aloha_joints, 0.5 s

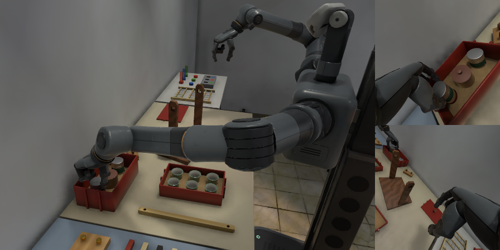R joints 127 111 -97 126 113 -68 13, 481 -280 335, 0 0 -100, 88 48 -1, 28, tips 17 16 123, 26 77 125, 6 44 75, -13 41 67. L joints 73 94 -88 99 83 -35 27, 624 449 81, 0 0 -100, -100 4 0, 23, tips 16 -20 123, 26 -74 125, 6 -45 63, -14 -43 56. Torso joints 520. Base. Camera 112 943 636, 35 -82 -46, -91 -41 4
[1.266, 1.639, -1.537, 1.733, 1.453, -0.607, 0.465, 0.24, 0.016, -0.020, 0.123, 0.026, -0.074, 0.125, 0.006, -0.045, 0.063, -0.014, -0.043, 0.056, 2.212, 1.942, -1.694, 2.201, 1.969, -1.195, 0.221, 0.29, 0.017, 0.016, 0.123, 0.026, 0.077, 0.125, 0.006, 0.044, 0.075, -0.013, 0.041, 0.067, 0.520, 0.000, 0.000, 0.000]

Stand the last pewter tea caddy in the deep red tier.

[1.287, 1.625, -1.608, 1.729, 1.426, -0.558, 0.495, 0.08, 0.019, -0.033, 0.121, 0.025, -0.061, 0.122, 0.006, -0.045, 0.063, -0.013, -0.043, 0.056, 2.212, 1.942, -1.694, 2.202, 1.969, -1.195, 0.221, 0.30, 0.017, 0.016, 0.123, 0.026, 0.078, 0.125, 0.006, 0.044, 0.075, -0.013, 0.041, 0.066, 0.520, 0.000, 0.000, 0.000]
